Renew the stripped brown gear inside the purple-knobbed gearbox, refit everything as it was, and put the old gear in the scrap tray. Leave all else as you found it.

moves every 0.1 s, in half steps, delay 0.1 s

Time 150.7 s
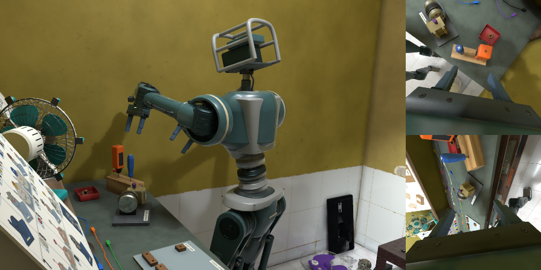C511 R473592643451571449549571551090e556536718 L418579661479593471419500559070e444532603

hold
hold
hold
hold
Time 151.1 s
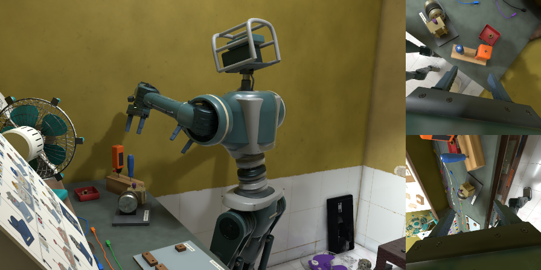C511 R473592643451571449549571551090e556536718 L418579661479593471419500559070e444532603

hold
hold
hold
hold
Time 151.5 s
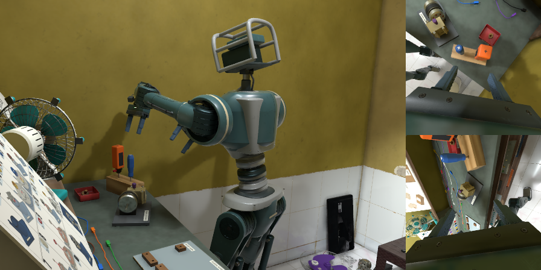C511 R473592643451571449549571551090e556536718 L418579661479593471419500559070e444532603

done
